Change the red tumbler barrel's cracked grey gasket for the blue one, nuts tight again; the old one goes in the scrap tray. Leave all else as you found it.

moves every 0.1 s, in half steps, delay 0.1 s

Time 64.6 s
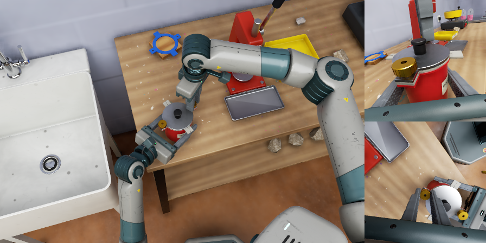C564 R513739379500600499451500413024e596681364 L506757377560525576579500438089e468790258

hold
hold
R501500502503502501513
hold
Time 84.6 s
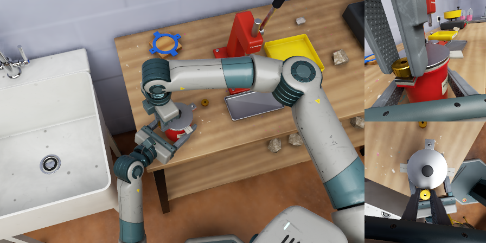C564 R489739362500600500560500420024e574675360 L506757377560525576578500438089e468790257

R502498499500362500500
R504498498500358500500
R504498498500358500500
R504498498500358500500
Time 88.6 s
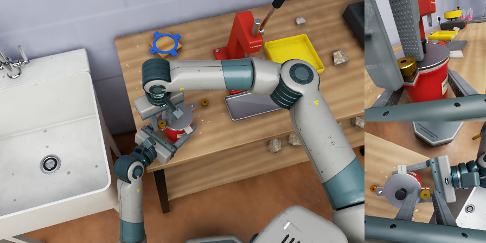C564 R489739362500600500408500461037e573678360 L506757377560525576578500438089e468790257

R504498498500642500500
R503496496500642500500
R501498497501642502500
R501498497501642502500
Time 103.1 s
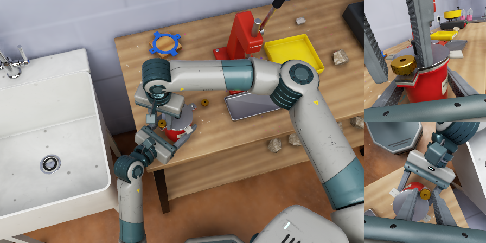C564 R489739362500600500409500542037e573679360 L506757377560525576578500438089e468789257

R501498497500642500500
R503498496501642502500
R504498498501642502500
R504496498501642502500
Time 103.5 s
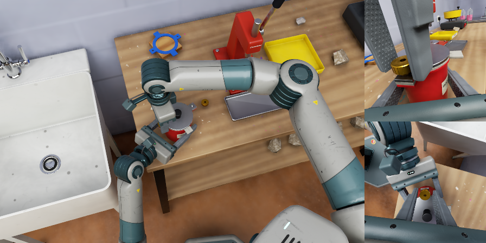C564 R489739362500600500471500596037e573678360 L506757377560525576578500438089e468789257

R504496498500642500500
R501496497500642500500
R501498497501642502500
R501498497501642502500
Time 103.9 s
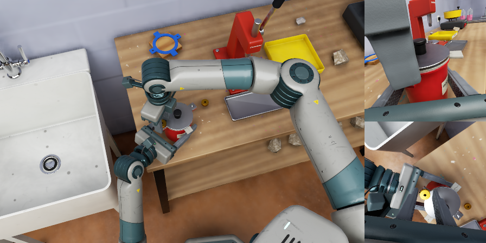C564 R489739362501600500552500586037e573677360 L506757377560525576578500438089e468789257

R504498498501642502500
R504498498500642500500
R504498498500642500500
R502498499500642500500
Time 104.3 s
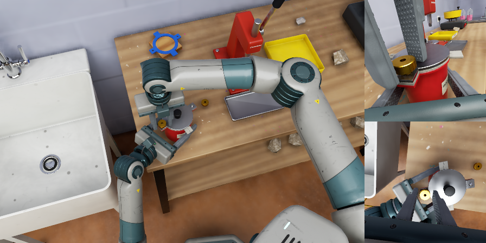C564 R489739362500600500598500519037e574676360 L506757377560525576578500438089e468789257

R502498499500642500500
R504498498500642500500
R503498496500642500500
R503498496500616500500
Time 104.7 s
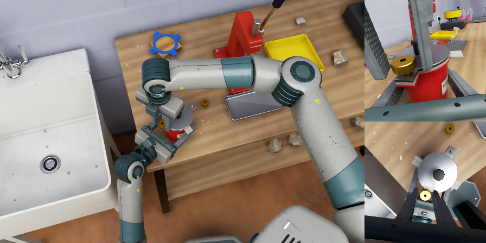C564 R489739362500600500580500440037e574675360 L506757377560525576578500438089e468789257

R501498497500572500500
hold
hold
R504498498501502502463
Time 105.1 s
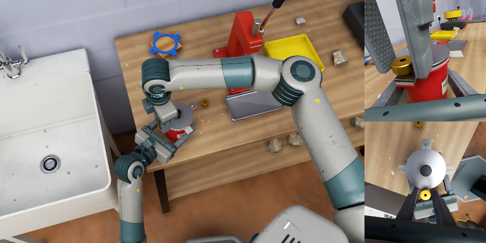C564 R489739362500600500548500412037e573674360 L506757377560525576578500438089e468789257

hold
hold
hold
R502496499500474500500
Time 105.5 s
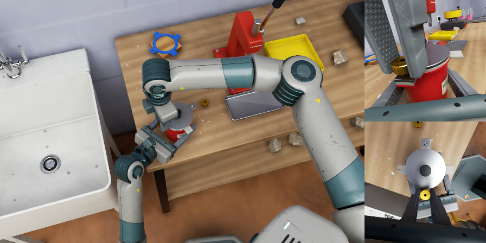C564 R489739362500600500548500412024e574674360 L506757377560525576578500438089e468789257

R502496499500430500500
R502498499500390500500
R502498499500368500500
R504498498500362500500
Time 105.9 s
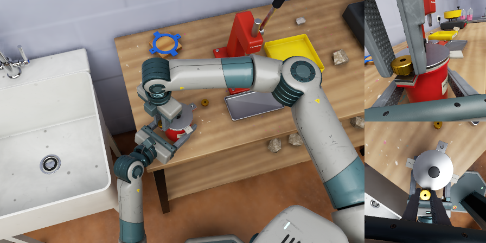C564 R489739362500600500580500440024e574675360 L506757377560525576578500438089e468789257

R504498498501358502500
R504498498501358502500
R504498498500358500500
R502498499500358500500
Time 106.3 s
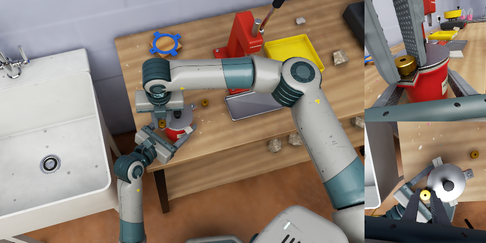C564 R489739362500600500596500528024e574676360 L506757377560525576578500438089e468789257

R502498499500358500500
R502498499500358500500
R502498499500358500500
R504498498500358500500
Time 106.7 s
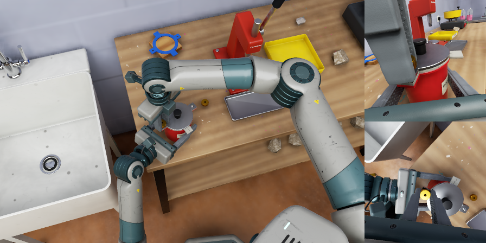C564 R489739362500600500552500585024e573677360 L506757377560525576578500438089e468789257

R504498498500358500500
R504498498500358500500
R502498499500358500500
R502498499500358500500
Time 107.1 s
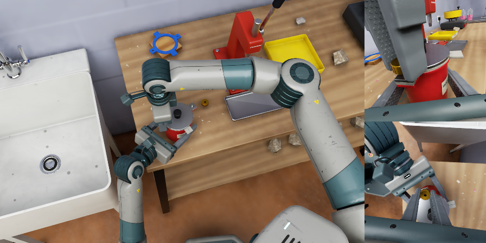C564 R489739362500600500472500596024e574677360 L506757377560525576578500438089e468789257

R502498499500358500500
R502498499500358500500
R502498499500358500500
R504498498500358500500
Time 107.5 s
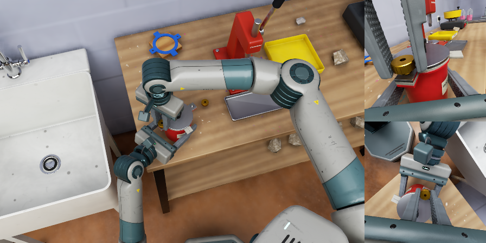C564 R489739362500600500410500543024e574678360 L506757377560525576578500438089e468789257

R504498498500358500500
R504498498500358500500
R504498498502358499500
R502498499502358499500
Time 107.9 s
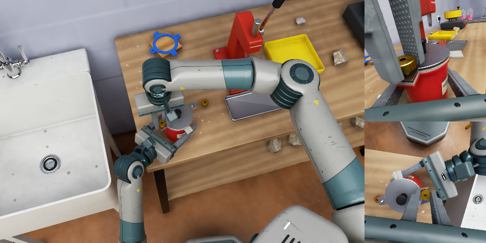C564 R489739362500600500407500462024e574678360 L506757377560525576578500438089e468789257

R502498499502358499500
R502498499500382500500
R502498499500428500500
R504498498500468500500
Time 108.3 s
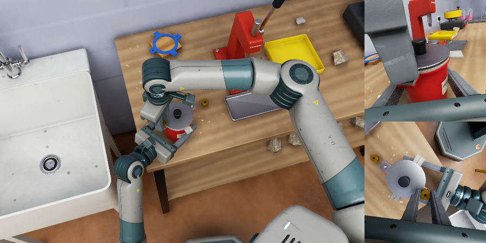C564 R489739362500600500459500409024e573679360 L506757377560525576578500438089e468789257

hold
hold
hold
R502498499502500499513
hold
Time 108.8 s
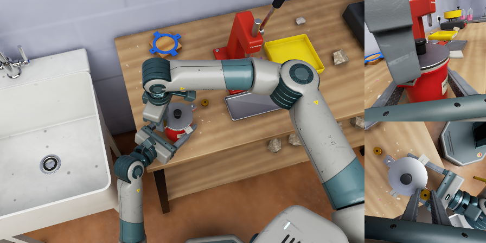C564 R489739362500600500467500406024e574679360 L506757377560525576578500438089e468789257

hold
hold
R503498496500508500500
R504498498500546500500e500512500
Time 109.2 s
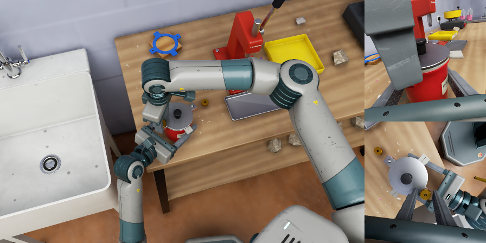C564 R489739362500600500466500406037e573678360 L506757377560525576578500438089e468789257

R504498498501590502500
R502498499501624502500
R501498497501636502500
R501498497498640501500
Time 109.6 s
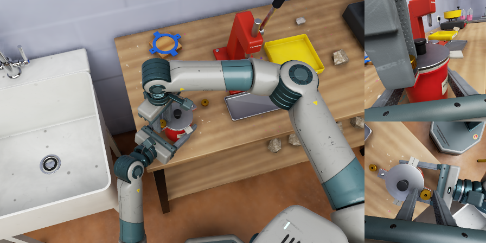C564 R489739362500600501431501427037e573679360 L506757377560525576578500438089e468789257

R503498496498642501500
R504498498500642500500
R504498498500642500500
R501498497501642502500
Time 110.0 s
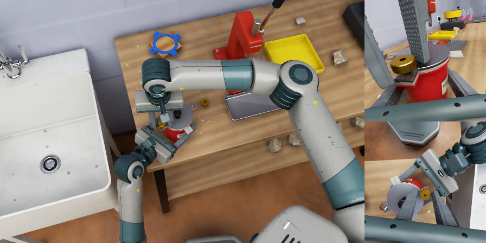C564 R489739362500600500400500502037e573679360 L506757377560525576578500438089e468789257

R501498497501642502500
R504498498500642500500
R504498498500642500500
R504498498500642500500
